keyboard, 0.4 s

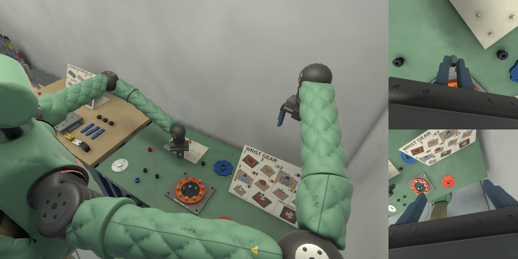R 346 550 593, 0 100 0, 69 0 -73, 110. L -114 1055 925, 0 100 1, 100 0 1, 15. Base. Camera 1159, -2 67 74, 100 3 0

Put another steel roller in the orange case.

L> d2 r10 s90 x15
